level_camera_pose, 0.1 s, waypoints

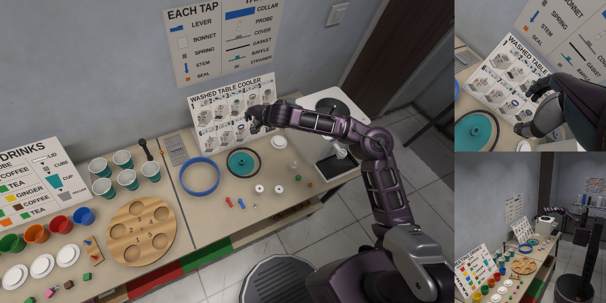R 108 684 545, -3 100 8, -40 -9 91, 46, tips 12 10 104, 20 68 105, 6 69 105, -9 34 55, -18 33 50. Base. Camera 988, 2 85 53, 100 -2 0
R527671386497600508460491591046t500500500i500500500m500500500r500500500l500500500 B500500500

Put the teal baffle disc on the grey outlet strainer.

R527671387495600507460491591046i500500499r500500499l500500499 B500508505
